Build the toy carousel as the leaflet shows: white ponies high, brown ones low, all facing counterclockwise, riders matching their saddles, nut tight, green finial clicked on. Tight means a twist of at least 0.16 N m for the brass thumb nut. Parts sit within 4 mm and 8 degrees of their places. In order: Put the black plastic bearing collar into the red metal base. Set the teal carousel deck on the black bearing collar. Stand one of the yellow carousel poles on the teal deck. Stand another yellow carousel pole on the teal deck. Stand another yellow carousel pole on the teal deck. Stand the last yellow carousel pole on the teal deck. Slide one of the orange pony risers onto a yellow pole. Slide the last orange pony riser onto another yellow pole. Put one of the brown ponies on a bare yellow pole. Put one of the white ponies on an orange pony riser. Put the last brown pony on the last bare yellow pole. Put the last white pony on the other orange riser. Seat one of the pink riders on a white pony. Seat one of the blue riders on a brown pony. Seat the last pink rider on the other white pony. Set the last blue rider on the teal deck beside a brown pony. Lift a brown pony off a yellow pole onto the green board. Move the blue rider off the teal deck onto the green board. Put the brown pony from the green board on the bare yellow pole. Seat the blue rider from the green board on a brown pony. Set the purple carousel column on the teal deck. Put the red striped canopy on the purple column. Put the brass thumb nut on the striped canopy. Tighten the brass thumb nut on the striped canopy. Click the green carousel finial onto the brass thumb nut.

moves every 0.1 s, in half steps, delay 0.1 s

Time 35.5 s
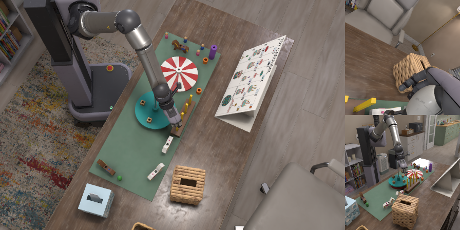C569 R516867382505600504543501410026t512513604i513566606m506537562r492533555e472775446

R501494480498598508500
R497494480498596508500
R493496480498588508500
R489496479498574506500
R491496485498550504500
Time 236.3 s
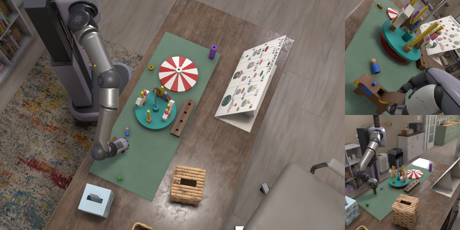C569 R456894361497600504582500557008t513523604i513551605m506537557r492534551e450813405

R576390567504468502500e576422567
R586392577504464504500e576424577
R591394582504462504500t502515496m500501498r500501498
R595398586504462504500
R595400586504464504500
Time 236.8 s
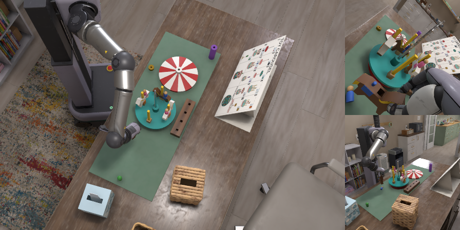C569 R470874373494600505568500573008t513523604i513551605m506537554r492535549e465799417

R591408584504464504500e536440576
R587422579504466504500r500501499e520442565
R572458566504472504500
R555490551502480502500
R532510532
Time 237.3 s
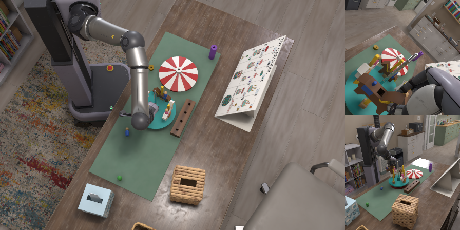C569 R488857388490599505549501587008t513524604i513551605m506538553r492536547e473789432

R517512517502494500500
R506506508
hold
hold
hold
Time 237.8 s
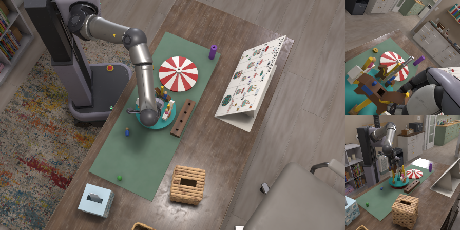C569 R492858392489599506545500589008t513523604i513551605m506538553r492536547e474789434

hold
hold
R498498502
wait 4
R500502502498500500500
R500506504494500498500
R500508506
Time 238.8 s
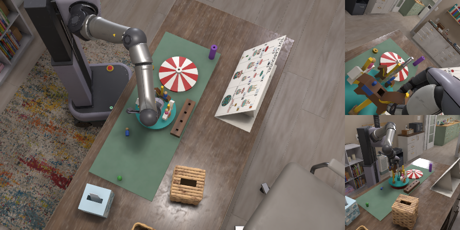C569 R492857392489599506545500589008t513523604i513551605m506538553r492536547e474789434

R500510506
R500512504
R498514502
R498514502
R498512502
